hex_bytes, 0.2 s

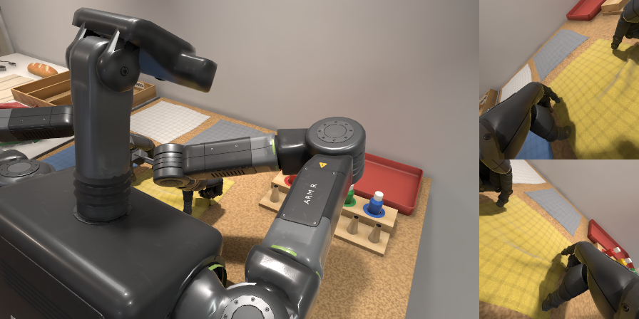R -83 561 629, 2 100 4, 45 -5 89, 72, tips 15 -12 123, 15 106 124, 6 44 74, -10 40 66, -22 39 60. L -250 554 745, 0 100 0, -62 0 -78, 36, tips 15 -12 125, 15 -82 126, 6 -44 73, -10 -41 65, -21 -39 59. Base. Camera 1380, 2 56 83, 100 -3 0

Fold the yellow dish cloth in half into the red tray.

7FF7FC80F8008008003FB80080080080080080080080080080080080080080080080E7FC8118008008008637FB8527FF7FA7B57FE80080081680280D80380480080E800800800
